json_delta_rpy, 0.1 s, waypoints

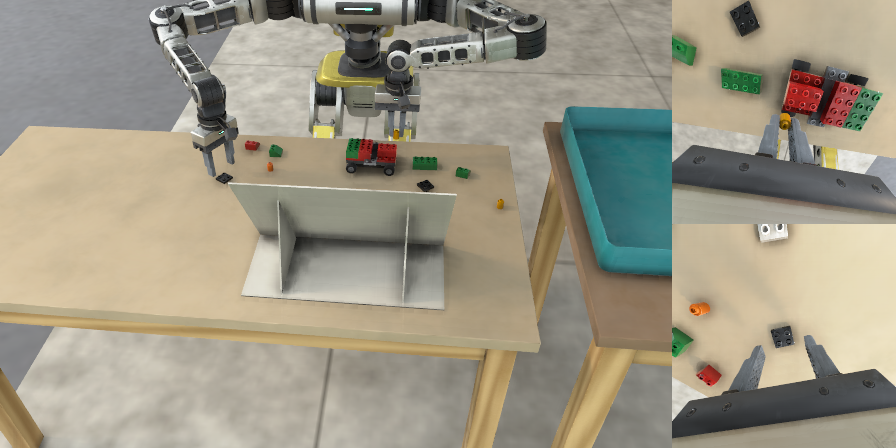R 420 -324 46, 0 0 -100, 86 -52 0, 56. L 292 114 86, -1 0 -100, -3 -100 0, 14. Base. Camera 1658 146 948, -75 -11 -65, -12 99 -3

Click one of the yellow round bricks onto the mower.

{"right": {"position": {"x": 0.1, "y": 0.2, "z": 0.7}, "rotation": {"roll": 0.3, "pitch": 0.1, "yaw": -0.2}}, "left": {"position": {"x": 2.8, "y": -4.1, "z": -4.8}, "rotation": {"roll": 0.4, "pitch": 0.0, "yaw": 0.8}, "grip": 0.00}, "base": {"forward": 0.2, "left": 0.1, "turn_left": 0.0}}
